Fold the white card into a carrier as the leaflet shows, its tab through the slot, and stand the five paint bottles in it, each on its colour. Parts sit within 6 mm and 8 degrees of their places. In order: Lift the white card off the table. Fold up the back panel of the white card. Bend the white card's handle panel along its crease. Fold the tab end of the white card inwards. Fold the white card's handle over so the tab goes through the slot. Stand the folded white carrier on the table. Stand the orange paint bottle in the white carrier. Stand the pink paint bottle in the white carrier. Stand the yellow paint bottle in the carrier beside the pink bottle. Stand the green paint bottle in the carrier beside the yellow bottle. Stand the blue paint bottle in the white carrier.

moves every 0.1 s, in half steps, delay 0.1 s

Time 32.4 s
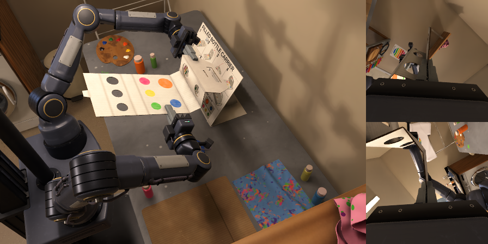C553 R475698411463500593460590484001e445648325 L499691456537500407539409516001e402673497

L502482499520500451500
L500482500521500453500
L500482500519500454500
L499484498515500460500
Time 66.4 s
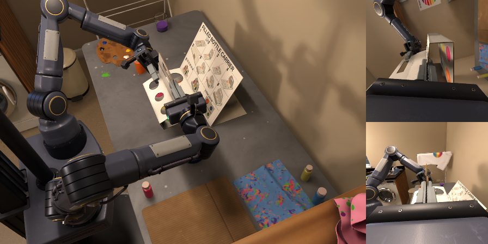C553 R482677417464499593593499536001e443647322 L466700442536501407535593514001e377661498

hold
R498498501
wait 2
R497500499498498501521
hold
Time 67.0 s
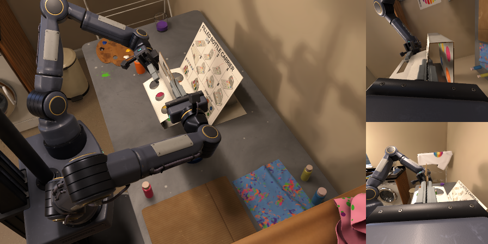C553 R482677417463500593593500537001e443647323 L466700443537500407535593514001e376661498

hold
hold
R495498498
hold
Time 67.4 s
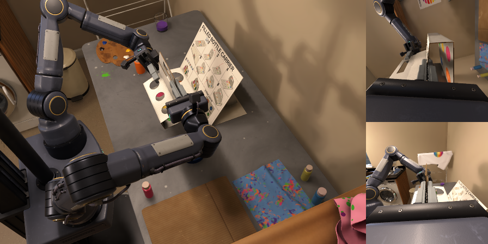C553 R482677417462500593593500538018e443647323 L466700443537500407535593514001e376661498

hold
hold
R496508502
R495524507
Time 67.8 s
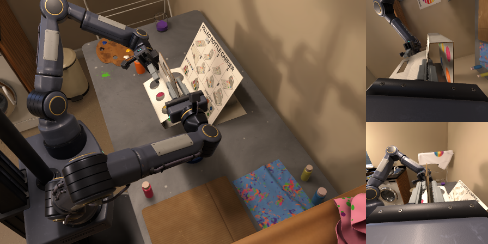C553 R482678418462501592592501538022e444647323 L466700443537500407535593514001e376661498

R491542514
R488556520502502499500
R486558521
R487550518
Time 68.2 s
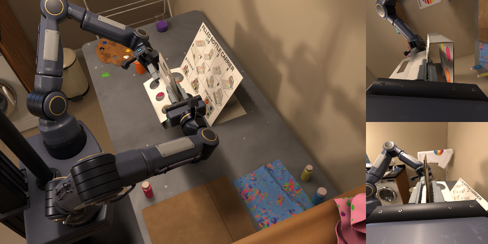C553 R480688422463500593593500537022e448650324 L466700443537500407535593514001e376661498

R492532511500500500478
hold
hold
hold
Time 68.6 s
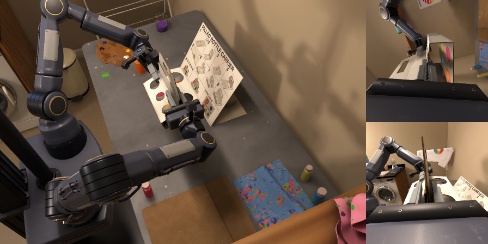C553 R479692423463500593593500537022e450651325 L466700443537500407535593514001e376661498

hold
hold
hold
hold
L496498497500500500519
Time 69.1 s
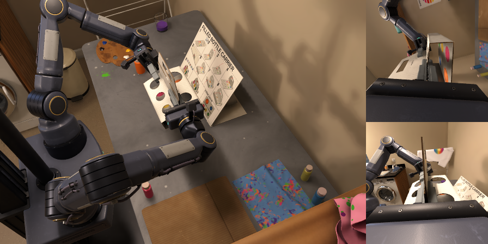C553 R479692423462500593593501538003e450651325 L467700443538500407535593514001e376661498

hold
hold
hold
hold
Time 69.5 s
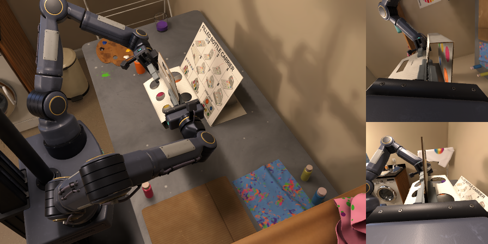C553 R479692423462500593593501538003e450651325 L466700443538500408535593514005e376660498

hold
hold
hold
L494500510
L485500528
